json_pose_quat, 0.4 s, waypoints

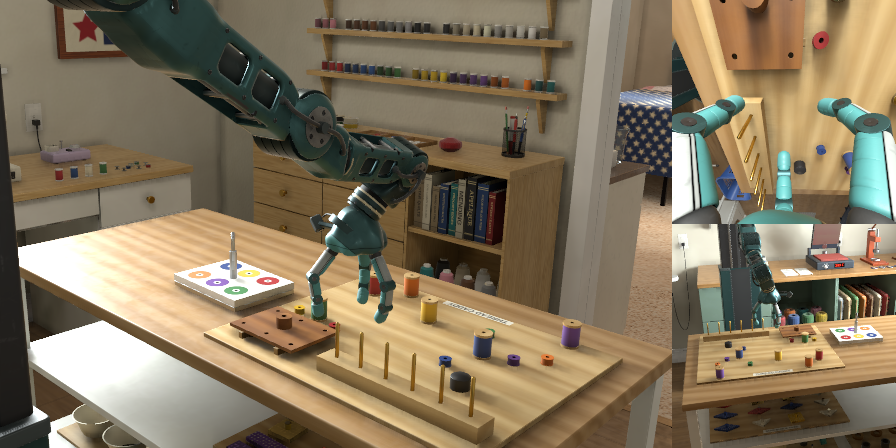R 547 36 938, -4 -3 -100, 82 -57 -1, 94, tips 0 -60 153, 46 26 153, -46 26 153. Base. Camera -368 -689 1404, 74 62 -27, 65 -76 2
{"arm": {"position": [0.547, 0.036, 0.938], "rotation": [0.006, 0.885, 0.465, -0.025], "gripper": 0.094, "thumb": [0.000, -0.060, 0.153], "index": [0.046, 0.026, 0.153], "middle": [-0.046, 0.026, 0.153]}, "base": [0.000, 0.000, 0.000]}

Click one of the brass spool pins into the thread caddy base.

{"arm": {"position": [0.548, 0.031, 0.946], "rotation": [0.003, 0.945, 0.323, -0.049], "gripper": 0.063, "thumb": [0.000, -0.047, 0.153], "index": [0.029, 0.017, 0.153], "middle": [-0.029, 0.017, 0.153]}}
